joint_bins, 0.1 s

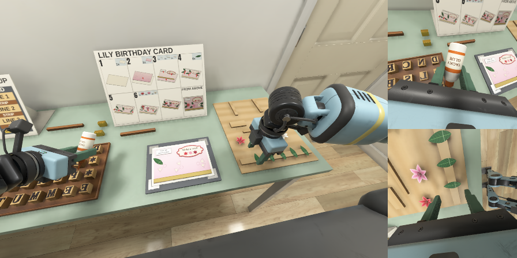R joints 102 61 -81 123 -100 90 -28, 421 -271 46, 0 1 -100, -100 1 0, 57. L joints 91 78 -73 136 46 -48 46, 487 260 110, 67 -33 -66, -43 -90 0, 33. Torso joints 384. Base. Head -10 49. Camera 199 -15 478, 64 -12 -76, -18 -98 0

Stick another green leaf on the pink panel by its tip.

128 129 128 128 128 127 126 133 128 128 128 128 128 128 128 54 128 128 128 128 128 128
